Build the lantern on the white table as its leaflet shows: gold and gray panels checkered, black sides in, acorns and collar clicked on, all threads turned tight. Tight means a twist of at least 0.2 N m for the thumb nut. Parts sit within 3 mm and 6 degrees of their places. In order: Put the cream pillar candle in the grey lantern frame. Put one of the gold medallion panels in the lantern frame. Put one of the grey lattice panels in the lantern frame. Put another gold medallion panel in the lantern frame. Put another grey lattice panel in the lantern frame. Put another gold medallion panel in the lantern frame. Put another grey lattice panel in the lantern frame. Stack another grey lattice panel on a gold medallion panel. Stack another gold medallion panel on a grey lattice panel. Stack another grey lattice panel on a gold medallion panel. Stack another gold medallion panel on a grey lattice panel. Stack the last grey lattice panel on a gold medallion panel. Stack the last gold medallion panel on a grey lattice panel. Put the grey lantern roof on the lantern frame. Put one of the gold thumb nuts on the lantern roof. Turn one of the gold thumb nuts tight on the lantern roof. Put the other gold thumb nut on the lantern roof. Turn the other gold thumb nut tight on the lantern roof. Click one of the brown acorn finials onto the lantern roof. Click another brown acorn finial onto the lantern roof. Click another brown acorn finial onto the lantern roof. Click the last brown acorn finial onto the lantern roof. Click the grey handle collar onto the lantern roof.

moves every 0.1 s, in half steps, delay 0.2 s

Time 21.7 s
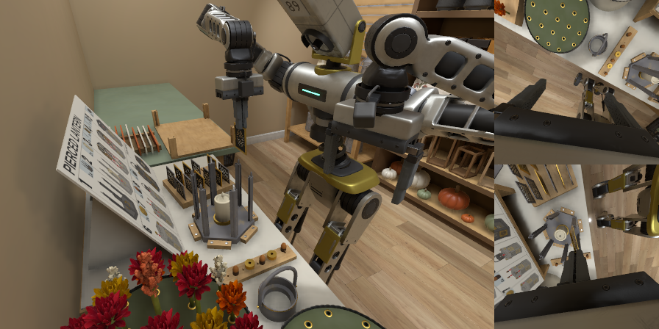C529 R497566416504600494589499546002e473505488 L547562347500600500433500574110e613535338

R497522501
hold
R500502500
hold
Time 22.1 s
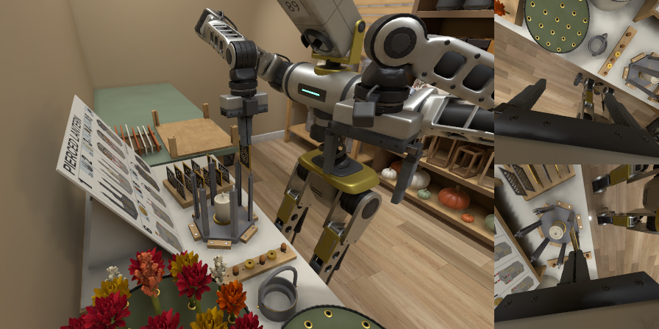C529 R499575414504600493589500545002e472508484 L547562347500600500433500574110e613535338

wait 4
R500502500
R499508502
R498510504500502500500
R498510504
R498508504
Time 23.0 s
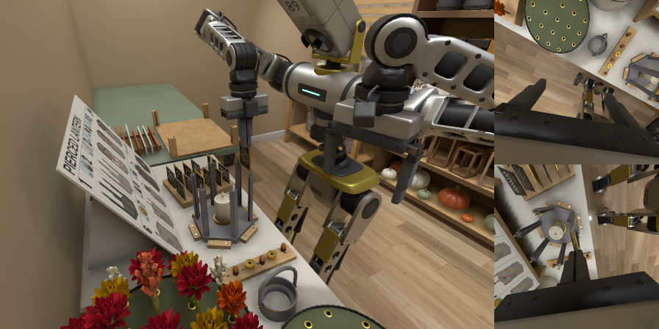C529 R499576414504600493589500545002e472508484 L547562347500600500433500574110e613535338

R500510500504500502500
R501510498505500503500
R502510496507500504500
R502510496507500504500
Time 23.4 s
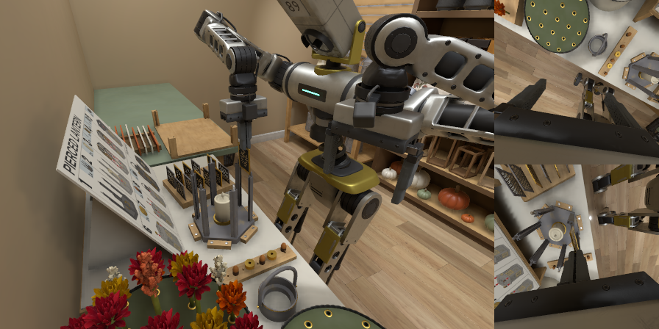C529 R499578414504600493589500545002e472509484 L547562347500600500433500574110e613535338

hold
hold
hold
R501526498504500502500
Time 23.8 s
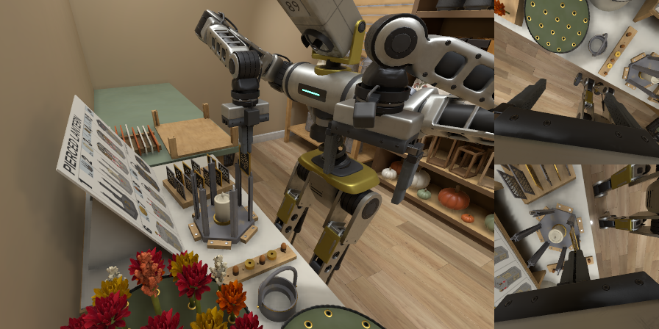C529 R499580413501600498589500545002e473509480 L547562347500600500433500574110e613535338

R502554496505500503500
R501578498
R500588500502500501500e495530472
R500594500e495534472
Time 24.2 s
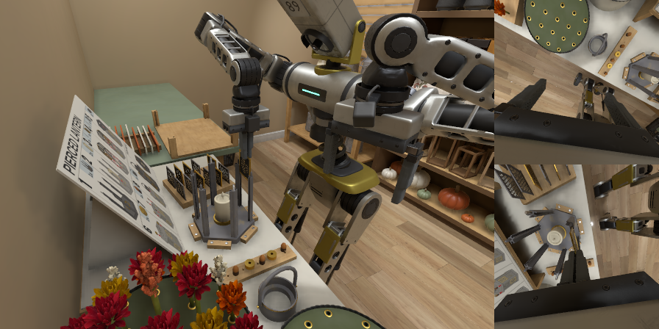C529 R499586413500600500589500545002e473511477 L547562347500600500433500574110e613535338

R500592500e493540471
R500580500e493538476
R500566500e495534479
R500542500e498520487
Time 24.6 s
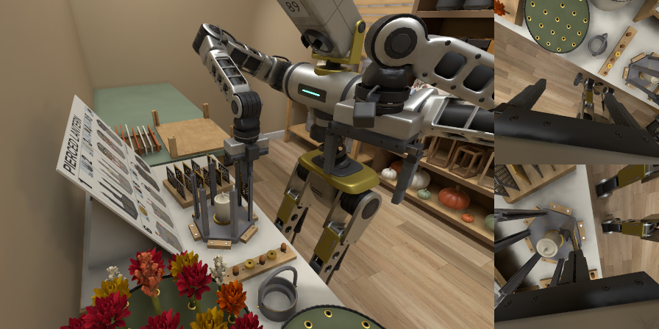C529 R499605413500600500589500545002e471519471 L547562347500600500433500574110e613535338

R500520500
hold
R500502500
hold
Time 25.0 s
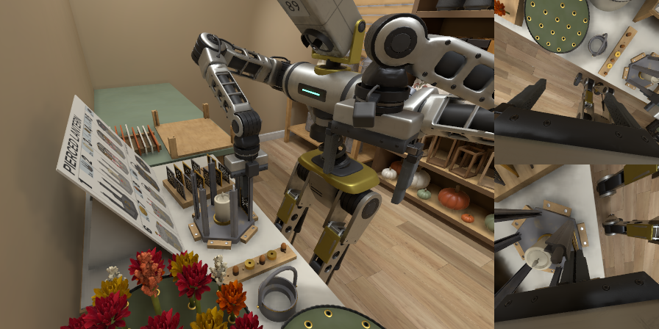C529 R499615413500600500589500545002e471523468 L547562347500600500433500574110e613535338

hold
R500502500500500500520
R500496500
R500474500
R498446499
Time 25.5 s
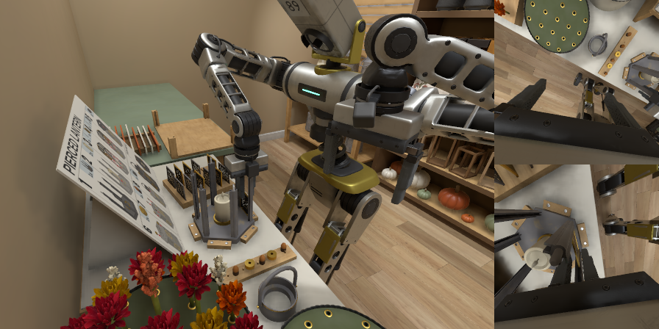C529 R499615413500600500590500545022e471523468 L547562347500600500433500574110e613535338

R500416500
R500392500
R498382504
R496384511500498500500e513448543
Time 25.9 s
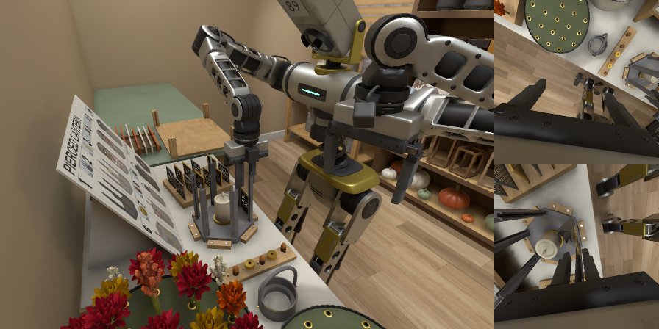C529 R499601413500600500589500545022e471518471 L547562347500600500433500574110e613535338

R483406543501494498500e503458565
R471434578501492498500
R461474600500490500500
R457510607502490501500
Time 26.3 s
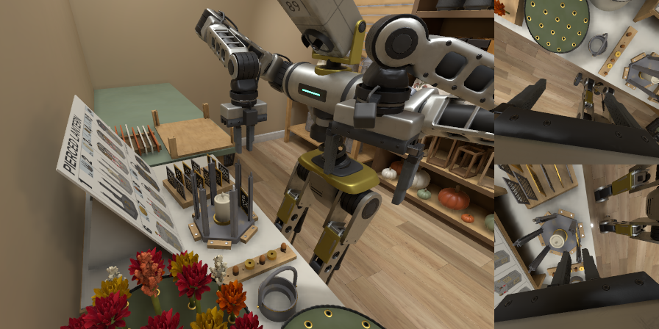C529 R497579419500600500588500547022e473508482 L547562347500600500433500574110e613535338

R459540608503490499500
R460558601501490498500e484540603
R465574593500490500500
R469584581502490501500
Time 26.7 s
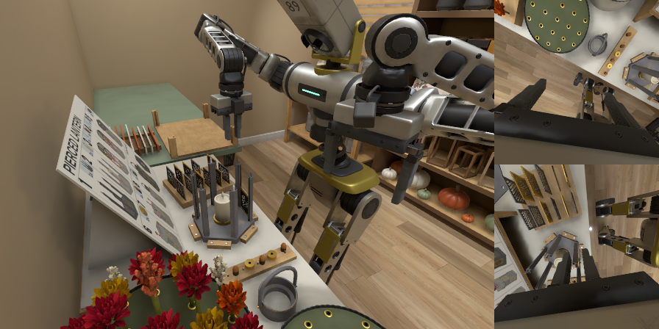C529 R488582441500600500584500554022e467511506 L547562347500600500433500574110e613535338

R477592563
R484592546502496501500
R490580526e490536510
R496562511500498500500e491524495
